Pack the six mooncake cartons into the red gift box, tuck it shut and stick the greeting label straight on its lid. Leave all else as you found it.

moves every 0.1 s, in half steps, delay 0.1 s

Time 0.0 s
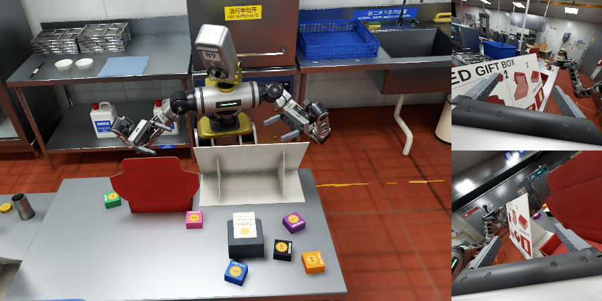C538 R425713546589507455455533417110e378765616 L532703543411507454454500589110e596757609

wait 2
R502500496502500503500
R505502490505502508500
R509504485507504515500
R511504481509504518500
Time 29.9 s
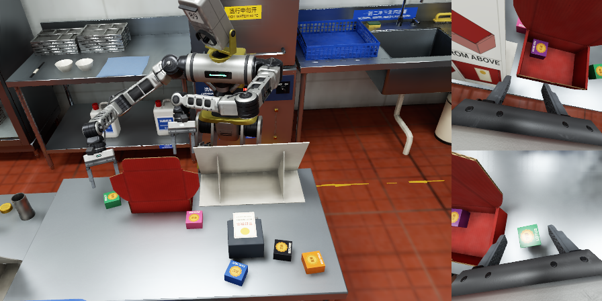C538 R369741515518584448405500467085e367709614 L444730547501585447400500499064e508676546

R506562487
R505568490
R504566495
R502560499
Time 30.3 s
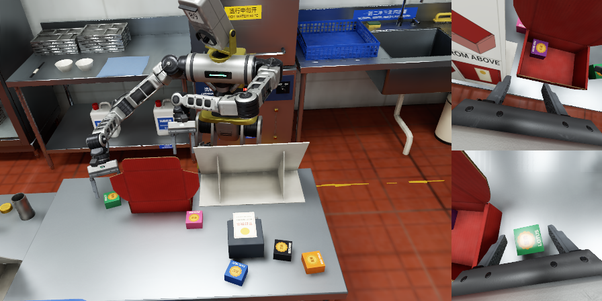C538 R371755513518584449405500468085e369713613 L444730547501585447400500499064e508676546

R500540500
R501518502
hold
hold
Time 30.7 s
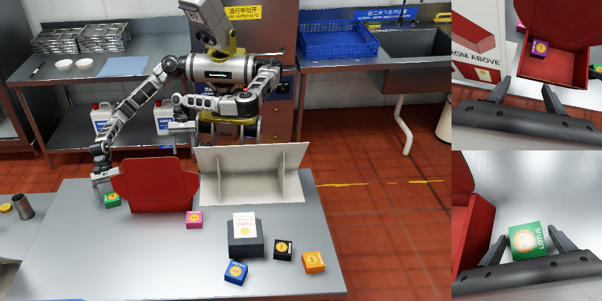C538 R371762513517584448405500468085e371716613 L444730547501585447400500499064e508676546

hold
R500500500500500500460
R500500500500500500460
R500500500500500500460
R500500500500500500490
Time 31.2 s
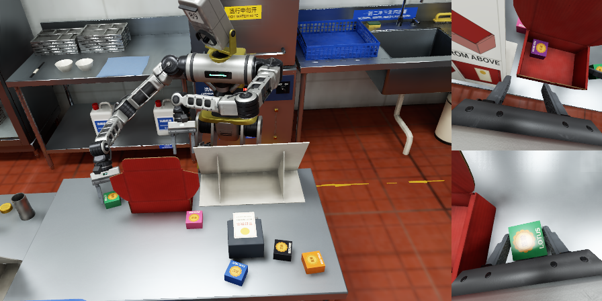C538 R371762513517584448405500468059e371716613 L444730547501585447400500499064e508676546

R500484500500500500490
R500456500500500500490
R501430509500504500500
R503418531502508499500
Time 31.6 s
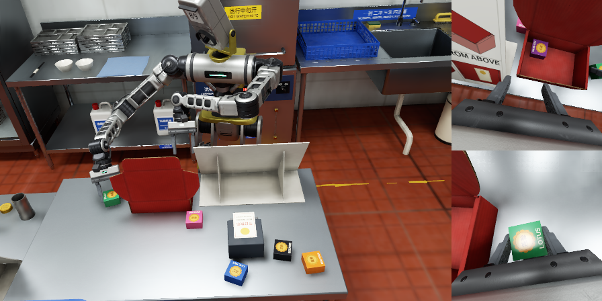C538 R371757513517584448405500468059e370715613 L444730547501585447400501499064e508676546

R507420552502514496500e471476547
R515432569502520496500e472476563
R537448564503522498500 Le500508500
R563464543503522498500
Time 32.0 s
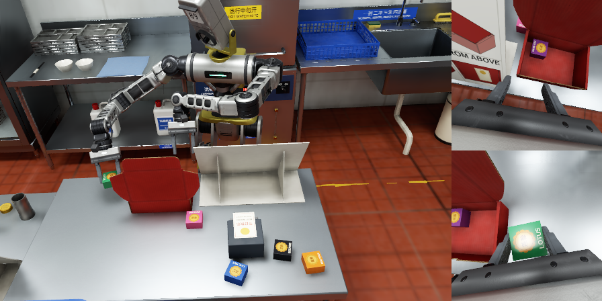C538 R373739526511584447402501481059e363708626 L443730547501585447400501499064e508676546

R581482508502520496500
R587496473502514499500
R585506451498508501500
R582510438497504502500
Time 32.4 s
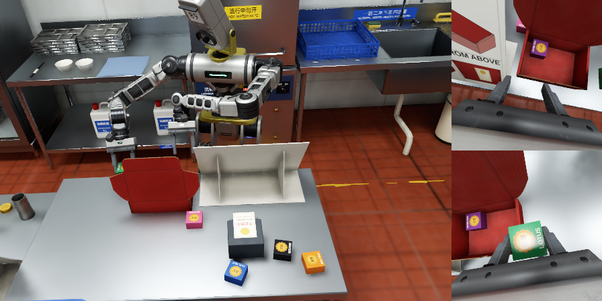C538 R389736526506585448400503493059e365711621 L444730547501585447400500499064e508677546

R578514436497502502500
R577514434498502501500
R570514443498504501500
R558514458499504503500
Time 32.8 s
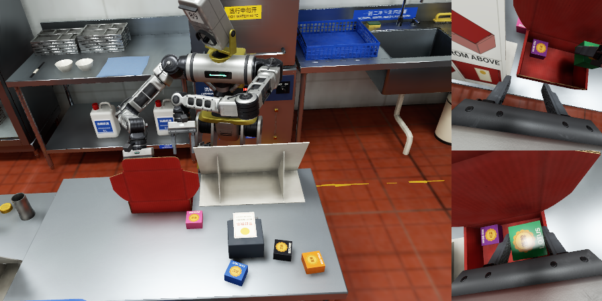C538 R408739511503584446400501496059e380718600 L444730547501585447400501499064e508677546

R540510474498504501500
R521506489
R508502497
hold
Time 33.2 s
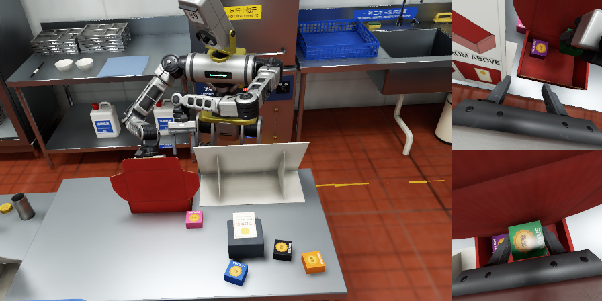C538 R416741506501584446400500498059e384719596 L444730547501585447400500499064e508677546

hold
R504526500
R509550499
R506558498
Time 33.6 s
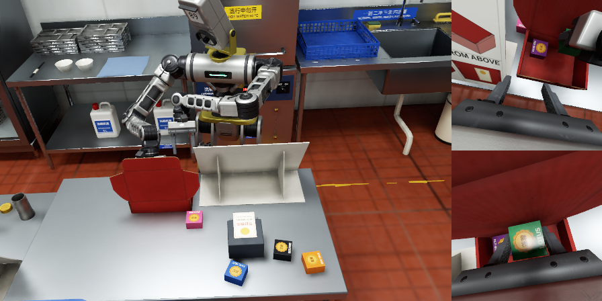C538 R417745506501584446400500498059e385721597 L444730547501585447400500499064e508677546

R503556501
R501550502
R503542501
R510530501
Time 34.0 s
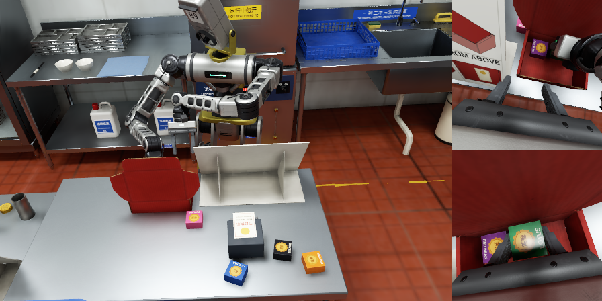C538 R417757506501584446400500498059e386724600 L444730547501585447400500499064e508677546

R519518500
R523508499
R522504500
R494500502
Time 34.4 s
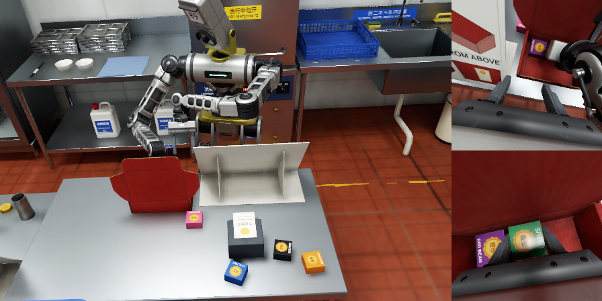C538 R421760506501584445400500499059e388726599 L444730547501585447400500499064e508677546

R462500500
R445500500
R443500501
R455500500
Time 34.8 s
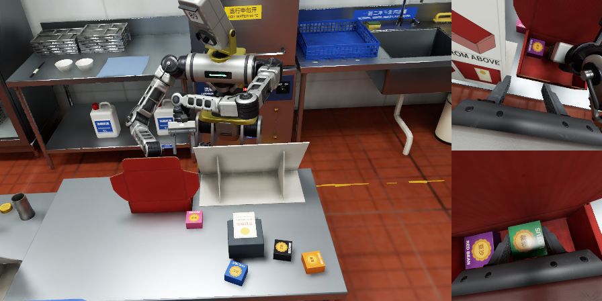C538 R413761506501584446400501498059e384724602 L444730547501585447400500499064e508677546

R468502499
R485502498
hold
hold
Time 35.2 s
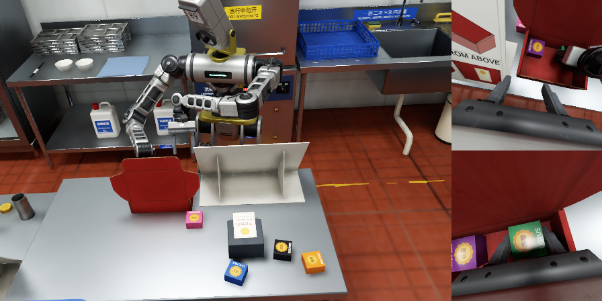C538 R408761505501584445400500498059e383723603 L444730547501585447400500499064e508677546

R497494502
R490490504
R488498500
R490506499
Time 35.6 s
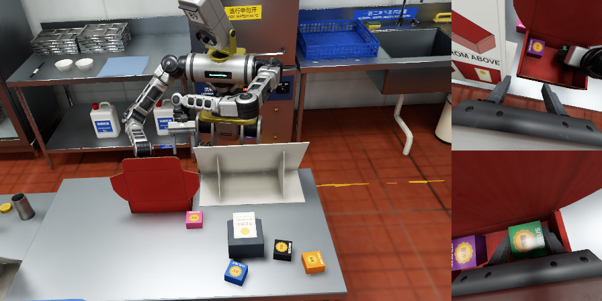C538 R406760506501584446400501498059e382723603 L444730547501585447400500499064e508677546

hold
R498502501
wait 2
R498500501501500502510
R498500501501500502504
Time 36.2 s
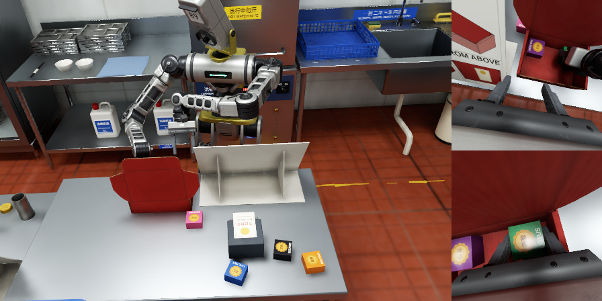C538 R405761506501584446400500498063e382722604 L444730547501585447400500499064e508677546

R500486500 L505498511503500501500e502494499
R502462499e499496498 L509496530509502499500e502480499
R500434500e494486490 L513498551509504499500e495476503
R501414502 L514502570503502501500e480474510
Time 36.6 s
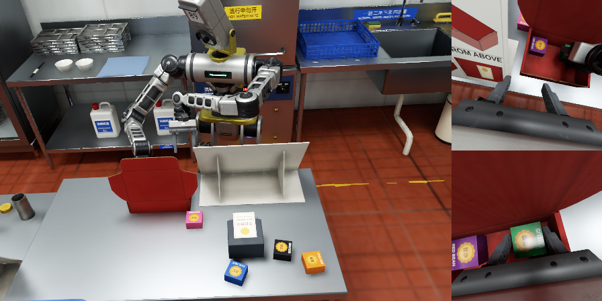C538 R405755506501584446400500498063e381721602 L445729551501587450400501500064e508673546

R496410517499500498500 L512504571496498500500e469476515
R488420541500498496500 L510502560493496500500e466488517
R488438562502496496500 L505500542493498500500e474494514
R496458579
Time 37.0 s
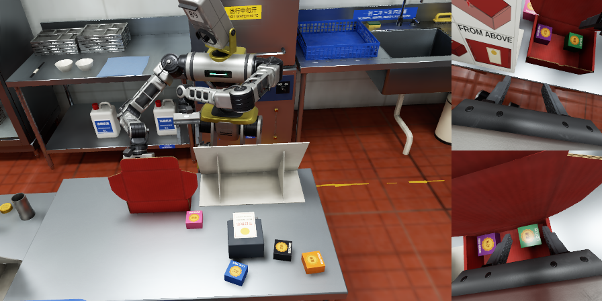C538 R404738510502584445400501498063e377715603 L447730564501586448400500499064e503670549

R514472570
R535478544499504503500
R536486522 L500500500
R519494507
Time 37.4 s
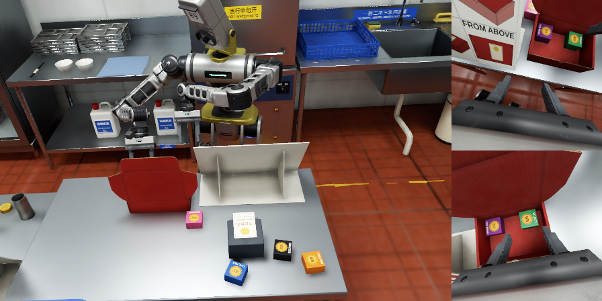C538 R407731524502584446400501498063e371714610 L448730566501585447400500499064e501670550

R504500502500500500500
R500500500
hold
B503500495
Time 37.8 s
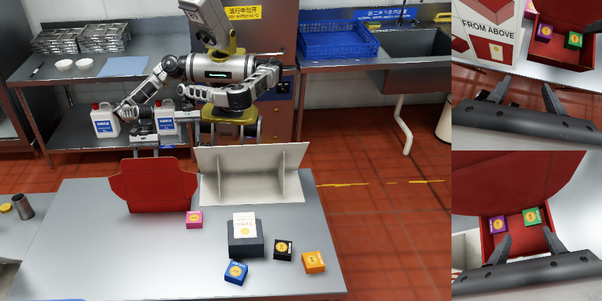C538 R409730525501584445400500499063e372715609 L448730566501585447400500499064e501670550

B510500480
R497502499 B519499464
B524499456
B522499460
